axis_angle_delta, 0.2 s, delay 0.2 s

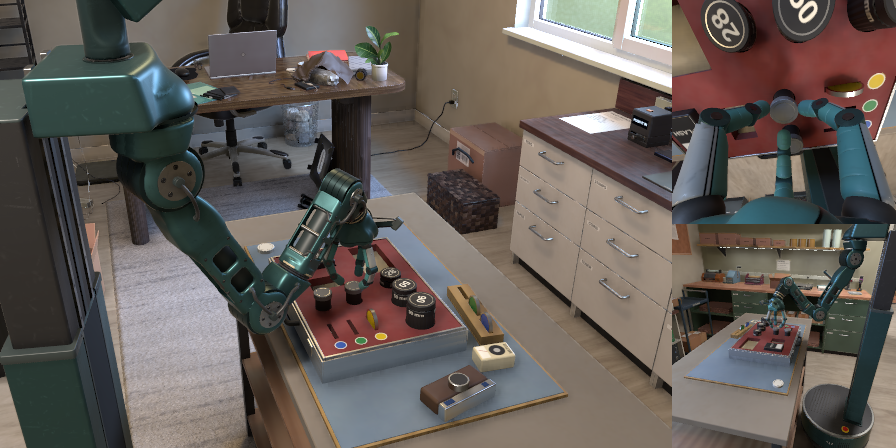R 415 242 123, 0 -1 -100, -48 -88 1, 39, tips 0 -28 152, 24 14 152, -24 14 153. Base. Camera 220 -1000 885, 11 89 -45, 99 -13 -1

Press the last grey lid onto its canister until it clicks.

position: 0.0 0.0 -0.2; gripper: 2.6; thumb: 0.0 0.5 0.0; index: -0.5 -0.3 0.0; middle: 0.8 -0.5 0.0
base: 0.0 0.0 0.0
